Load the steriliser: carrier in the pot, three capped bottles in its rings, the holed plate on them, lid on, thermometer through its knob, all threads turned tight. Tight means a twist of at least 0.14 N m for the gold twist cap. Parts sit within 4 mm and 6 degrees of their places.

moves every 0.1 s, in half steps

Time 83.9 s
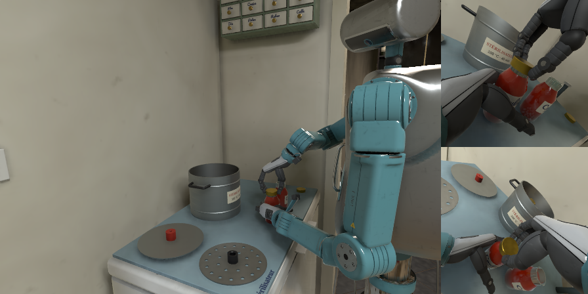C512 R546595490500600501412500548036t516521624i524574625m505571625e616554533 L551616495548528583587500450096t515508624i521396624m504398625e572589377

R500482500
R500458500
R499426498t501521495i498488498m501493498 Li501500500
R499400498t501523494i498487497m501491497
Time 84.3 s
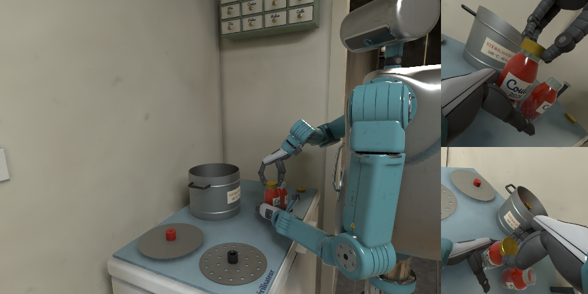C512 R546584490500600500412499548036t516521624i524574625m506571625e614552534 L551616495548528583587500450096t515508624i521397625m504398625e572589377

R498380501t501526493i498486497m501490497e461446510 Li500499500
R498370501t501525493e455414518
R490366503500496500500e457378523
R478370504500494500500e468354524 Li500502501
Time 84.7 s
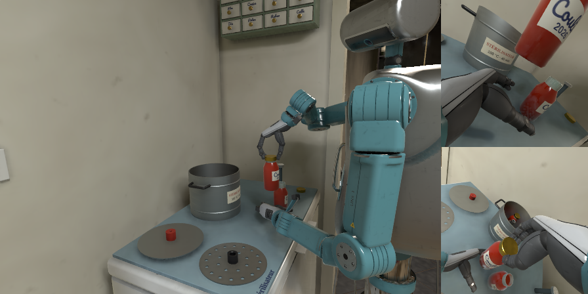C512 R544558490499600501411499546036t516522624i525574625m506571625e605535537 L551616495548528583587500450096t515508624i521396625m504398625e572589377

R446392514499488498500e479370515
R411420524499482498500e480416497
R386452532500474500500e477464486
R375480537501472502500e470490478
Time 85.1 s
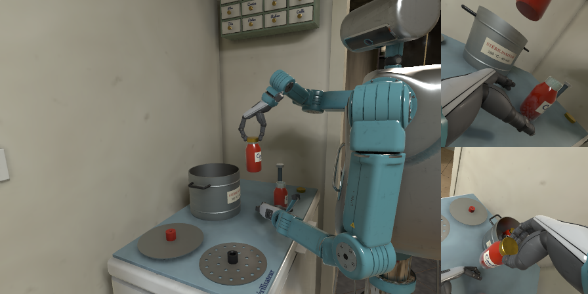C512 R526544495501600500405501533036t515522624i525574625m506571625e600515537 L551616495548528583587500450095t515508624i521399626m504398625e572589377

R372496538501470502500e464498471
R374500538501472502500e454498459
R385500534501474502500e450496452
R400500530501478504500e452492450
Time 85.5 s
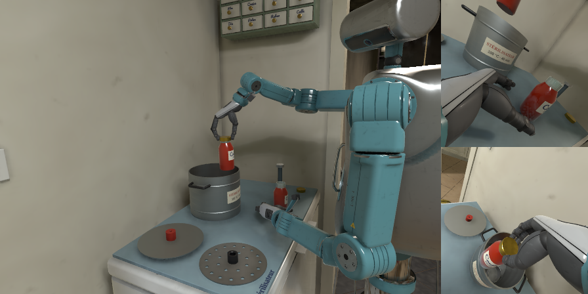C512 R501544502501600500401501514036t515522624i525574625m506571625e590514529 L551616495548528583587500450095t515508624i521399626m504398625e572589377

R425504522501482504500
R450508515501488504500
R473514508501494502500
R487514504
